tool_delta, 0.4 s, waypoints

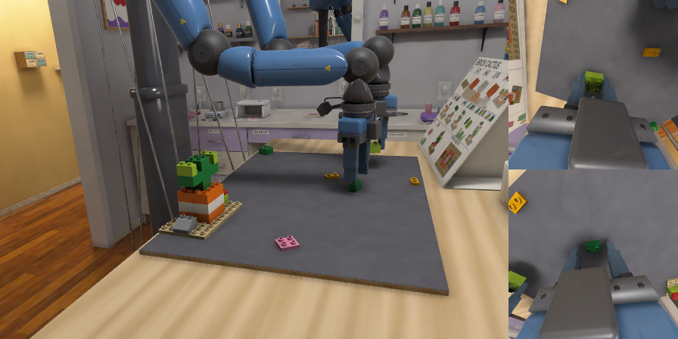R 211 268 821, 0 100 0, -59 0 -81, 50. L 290 246 973, 0 100 1, -100 0 3, 30. Base. Camera 321, -1 29 96, 100 5 0

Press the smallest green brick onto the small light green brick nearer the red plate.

R500500502 L499500500500500500470 B500500500
